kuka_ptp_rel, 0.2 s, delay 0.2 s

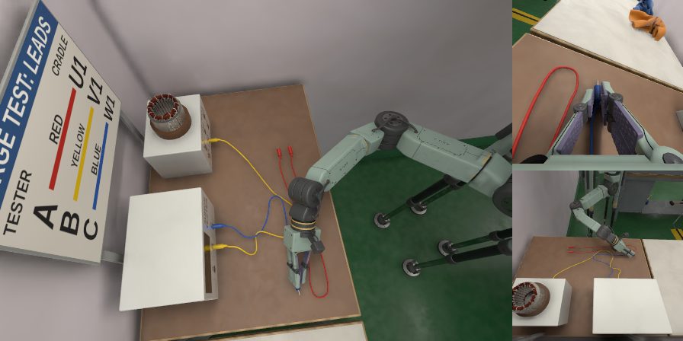R joints 68 79 -79 92 -64 61 -74, 824 -37 873, 37 72 -59, 91 -16 38, 12. Torso joints 592. Base. Camera 909 -29 1660, -11 -41 -91, -93 37 -5

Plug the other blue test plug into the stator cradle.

PTP_REL {A1 3.25, A2 1.51, A3 1.61, A4 -0.25, A5 0.55, A6 0.86, A7 1.65}
GRIP(0.0)
